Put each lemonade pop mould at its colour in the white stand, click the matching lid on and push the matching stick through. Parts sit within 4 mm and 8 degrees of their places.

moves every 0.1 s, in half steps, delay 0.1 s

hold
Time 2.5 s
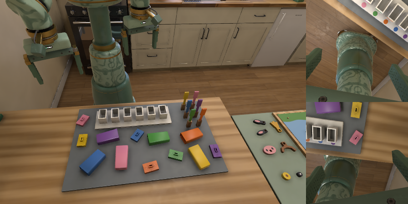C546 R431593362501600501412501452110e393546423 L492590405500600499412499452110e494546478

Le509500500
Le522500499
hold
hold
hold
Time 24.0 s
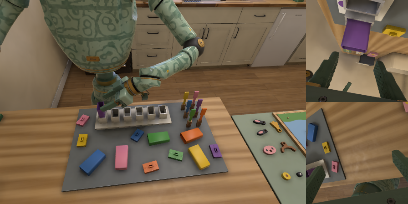C546 R369601353539588471408540498110e327599419 L460627365421562500500500400058e550592421

L613508469494542448500
L622508465491546445500
L623508462488548444500
L627508461482548445500e497464464
L626506459476546447500e501474482
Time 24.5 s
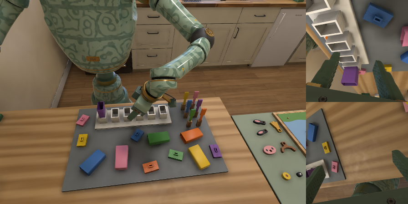C546 R369601352539588471408540498110e327600419 L493629355465592515458499409055e551578408

L625504455471546449500e506480495
L624502453467548451500e513488510
L621508452463548455500
L620516451459548457500
L617532452457546462500
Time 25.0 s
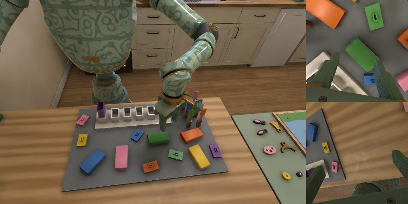C546 R369601352539588471408540498110e327599419 L526631342509599488423499436055e556576412

L604548454458542470500
L584552462463534477500
L555540476473524484500
L529524487483514490500
hold
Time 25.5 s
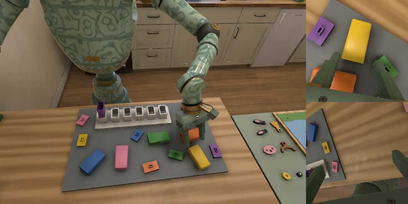C546 R369601352539588471408540498110e327599419 L545642333519589458409500459055e560579423

L502502499
L500500500500502500500
hold
hold
L501510497
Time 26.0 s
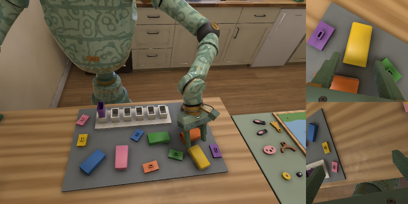C546 R369601352539588471408540498110e327599419 L545642333519589457408500460055e560579423

L502522495
L505538491
L506550489501502502500
L505544491
L502530495
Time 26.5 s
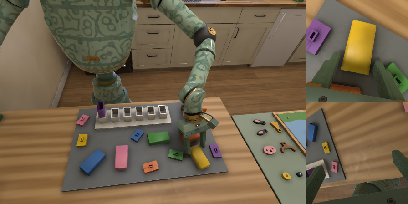C546 R369601352539588471408540498110e327599419 L546652330517589458408499461055e556584421

L502514499
hold
hold
hold
L500498500500500500486
hold
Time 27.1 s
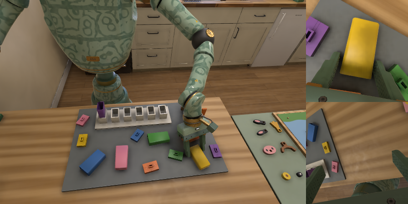C546 R369601352539588471408540498110e327599419 L547654330518589458408500461045e555584421

hold
hold
L498492501
L500480500
L497456503501504502500
L491428510506512504500
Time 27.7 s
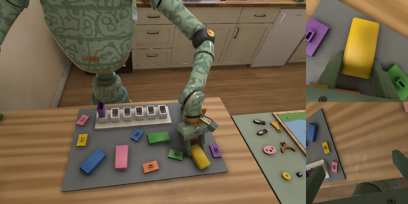C546 R369601352539588471408540498110e327599419 L547651330517589458408499461046e557582421

L485410524516526506500
L473404538527542512500
L465420553536556512500
L462444561543566509500
L461468565546570506500
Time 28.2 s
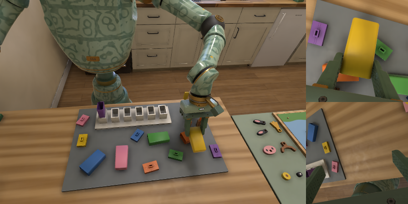C546 R369601353539588471408540498110e327599419 L540629340498597475400497496046e563570422

L463486569548572500500
L467496569548572494500
L471498568545572489500
L473496567544574480500
L476496563541574475500
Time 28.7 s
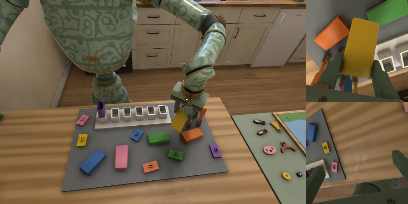C546 R369601352539588471408540498110e327599419 L532626358503598520419491558046e559569413

L479496560535574471500
L480494557531576466500e478474455
L480492553528572464500e474456446
L481492546521566464500e472452447
L485494535516554471500e470458452
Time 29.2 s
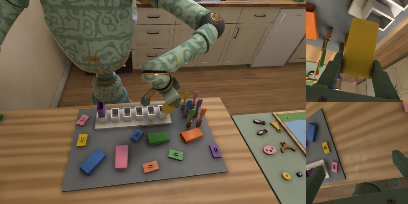C546 R369601352539588471408540498110e327599419 L526625373550582528470486594046e553561401

L491496524508538479500e472466462
L497500512503522488500e481480478
L498506505e488494488
L499508503e496500495
hold
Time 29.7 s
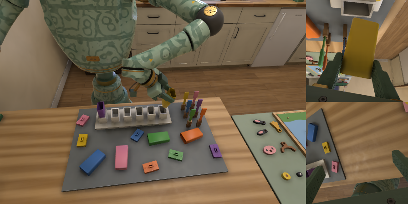C546 R369601353539588471408540498110e327600419 L524625378567572517492484598046e548557395

hold
hold
L496500491
L490502483500502500500
L491510484e485500487
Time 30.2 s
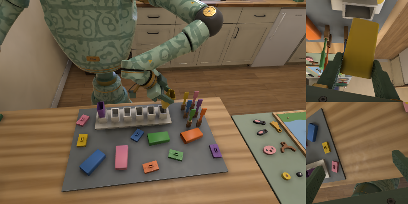C546 R369601352539588471408540498110e327599419 L523626376567572517493483598046e547557394

L496516491e486500489
L499516498e494506496
L501514502
L504508498
L505500496499500498500
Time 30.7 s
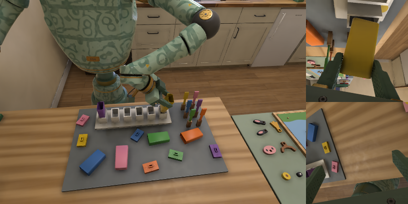C546 R369601353539588471408540498110e327599419 L523630375567572517493483598046e545558393

L503500497498500496500
L497500499496500491500
L489502505493498479500
L481508506489496470500
R498500501 L477516508487498466500
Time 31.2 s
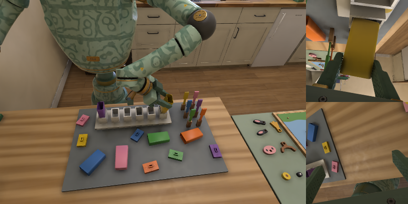C546 R369601352539588471408540498110e327599419 L520631375579560514489492599046e537557386

L480524509488498468500
L486528508490500478500
L492526506494500487500
L496516502498500495500
hold
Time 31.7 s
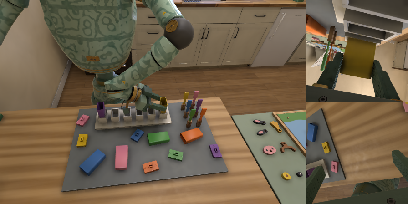C546 R369601353539588471408540498110e327599419 L518637376587548511488500599046e522561380

hold
hold
L500500500500500500500
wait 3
L500500500500500500500
hold
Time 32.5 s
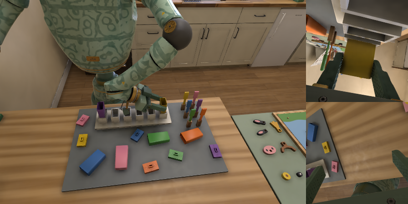C546 R369601353539588471408540498110e327599419 L518637376588547511488500599046e522561380

hold
hold
L500500500500500500513
hold
hold
hold
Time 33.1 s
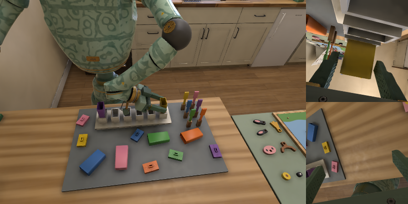C546 R369601353539588471408540498110e327599419 L518637376588547511488500599059e521561379

L501496502501500502500
L501484502
L497472499500498504500
L491456495500492509500
L484448489498484514503
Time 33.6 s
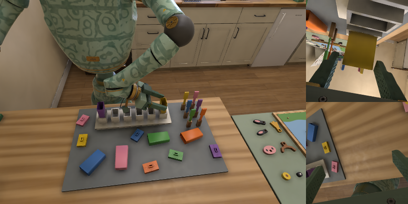C546 R369601353539588471408540498110e327599419 L517631376585550513486500599059e523556379

L471466480493470527500
L458490470487458541500e544498520
L451502463482450548500e546514523
L446508456476446548504e545520526
L443510451469446549500
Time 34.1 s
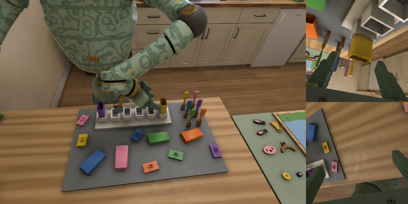C546 R369601353539588471408540498110e327600419 L505627367552580531449500586066e534554384

L442508449463444545500
L442506445459444540500
L444506444455446537500
L445504441451446533500
L448504438449444527500
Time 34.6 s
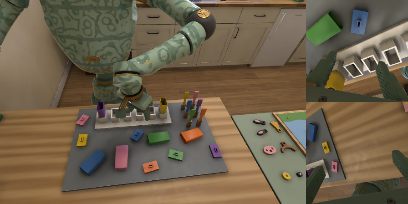C546 R369601353539588471408540498110e327599419 L490629352506599510412500548066e542559391

L450514437445444520500
L453528438443446515500
L459546444448452510500
L465556452452456506500
L475546468464468503500
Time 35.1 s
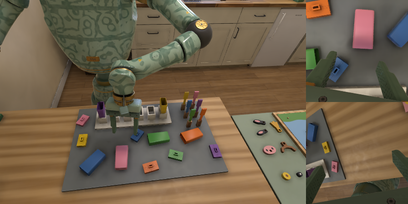C546 R369601353539588471408540498110e327599419 L478638336500593463400501501066e539569391

L483532481477482502500
L492516492489492500500
hold
L499502503
hold
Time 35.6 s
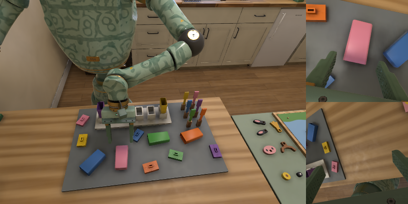C546 R369601353539588471408540498110e327599419 L476642333503589454400500492066e536574391

hold
hold
L501508497
L501522493499500498500
L502540490
L501548488
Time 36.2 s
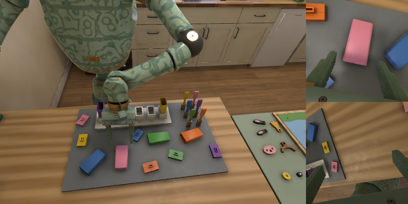C546 R369601353539588471408540498110e327599419 L476646332504589454400500492066e534576391

L502542490
L501526493
L501514497
hold
hold
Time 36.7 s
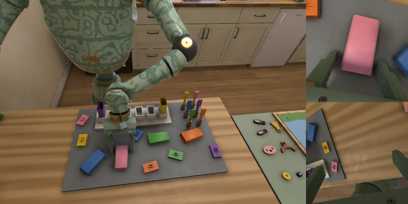C546 R369601353539588471408540498110e327599419 L476654330504589454400500492066e532580392

hold
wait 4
L501498502498500501476
hold
L500498500
hold
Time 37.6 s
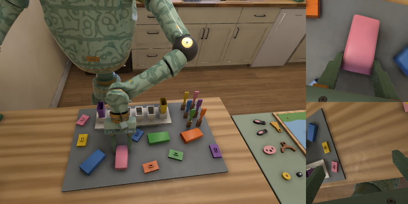C546 R369601353539588471408540498110e327599419 L477654330503588453400500492046e532580392

L500492500
L500478500
L502454505504504500500
L507430515510512502500
L515412528521526502500e545434502
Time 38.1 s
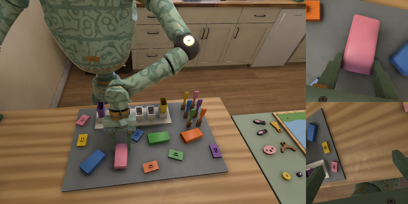C546 R369601353539588471408540498110e327599419 L477647331502589455400500495046e536575392

L525404546534542502500
L531414560544554500500
L538438571550562495500
L544464574554568489500
L549484576554570483500
